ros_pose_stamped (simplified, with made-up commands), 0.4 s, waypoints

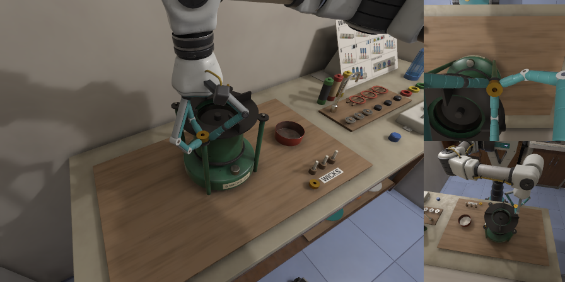R 480 145 1000, 0 0 -100, 51 86 0, 20, tips 0 -16 166, 15 8 166, -14 8 166. Camera 182 271 1322, 65 -32 -69, -48 -88 -5
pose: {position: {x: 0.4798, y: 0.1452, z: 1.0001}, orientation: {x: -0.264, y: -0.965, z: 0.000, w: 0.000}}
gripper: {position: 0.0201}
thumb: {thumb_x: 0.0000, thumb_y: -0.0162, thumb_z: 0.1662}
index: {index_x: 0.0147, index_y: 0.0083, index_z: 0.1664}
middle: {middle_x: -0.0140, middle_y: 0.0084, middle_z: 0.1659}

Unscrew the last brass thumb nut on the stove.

pose: {position: {x: 0.4798, y: 0.1458, z: 1.0008}, orientation: {x: -0.283, y: -0.959, z: 0.000, w: 0.001}}
gripper: {position: 0.0214}
thumb: {thumb_x: 0.0000, thumb_y: -0.0176, thumb_z: 0.1666}
index: {index_x: 0.0159, index_y: 0.0083, index_z: 0.1667}
middle: {middle_x: -0.0151, middle_y: 0.0083, middle_z: 0.1661}
